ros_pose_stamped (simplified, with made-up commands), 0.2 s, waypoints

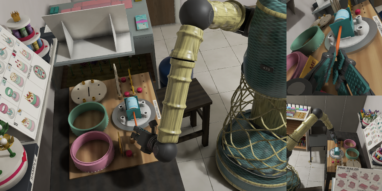R 770 -288 68, -25 -86 -44, -58 50 -65, 6. Camera 1337 366 1104, -50 -52 -69, -64 76 -11
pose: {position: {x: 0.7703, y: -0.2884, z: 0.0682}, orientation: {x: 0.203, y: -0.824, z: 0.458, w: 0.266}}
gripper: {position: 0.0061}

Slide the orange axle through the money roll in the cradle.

pose: {position: {x: 0.7619, y: -0.2984, z: 0.0689}, orientation: {x: 0.202, y: -0.824, z: 0.458, w: 0.266}}
gripper: {position: 0.0000}
